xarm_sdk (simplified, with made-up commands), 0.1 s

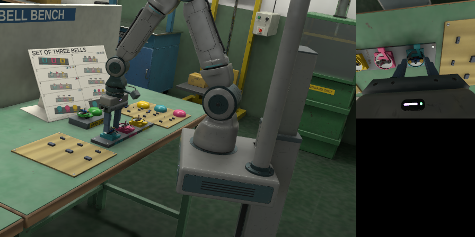R 423 -68 47, 0 0 -100, 42 91 0, 48. Base. Camera 225 1330 595, -2 -95 -32, -99 -3 15
arm.set_servo_cartesian([422.8, -68.4, 47.2, 179.9, -0.3, 155.2])
arm.set_gripper_position(369)
base.move(0.0, 0.0, 0.0)

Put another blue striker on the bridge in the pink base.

arm.set_servo_cartesian([420.6, -76.3, 69.2, 179.9, -0.2, 155.2])
